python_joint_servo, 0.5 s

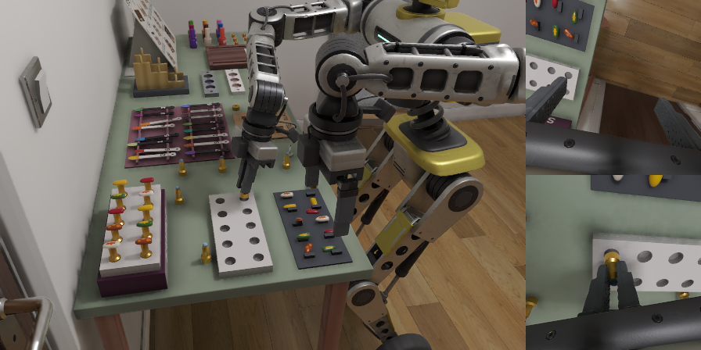R joints 89 -5 -101 75 -102 73 -112, 467 111 56, 25 7 -97, -26 97 0, 10. L joints -29 114 34 97 111 -90 20, 406 409 227, 0 0 -100, 0 100 0, 110. Torso joints 365. Base. Camera 627 886 636, -21 -79 -57, -97 25 1
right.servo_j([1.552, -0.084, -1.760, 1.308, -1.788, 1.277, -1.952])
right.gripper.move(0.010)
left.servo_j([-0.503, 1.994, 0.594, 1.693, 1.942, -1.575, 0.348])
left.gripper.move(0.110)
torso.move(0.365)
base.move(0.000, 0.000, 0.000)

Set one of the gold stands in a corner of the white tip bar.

right.servo_j([1.527, -0.086, -1.780, 1.300, -1.807, 1.254, -1.947])
right.gripper.move(0.000)
